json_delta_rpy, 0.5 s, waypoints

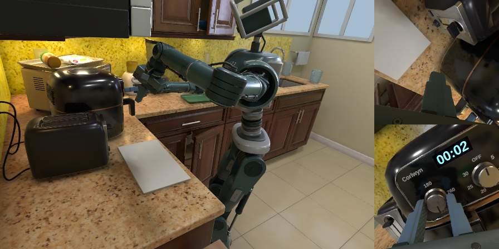R 625 8 209, 70 71 1, 68 -68 -27, 29. L 471 260 262, 47 -14 -87, 83 -28 49, 0. Base. Camera 215 1058 549, 7 -90 -42, -99 -11 8

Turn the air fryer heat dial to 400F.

{"right": {"position": {"x": -0.3, "y": 0.8, "z": -2.0}, "rotation": {"roll": 42.9, "pitch": 34.0, "yaw": 14.3}, "grip": 0.01}, "left": {"position": {"x": 0.2, "y": 0.2, "z": -0.2}, "rotation": {"roll": -0.1, "pitch": -0.5, "yaw": 0.1}}, "base": {"forward": -0.3, "left": 0.2, "turn_left": 0.0}}
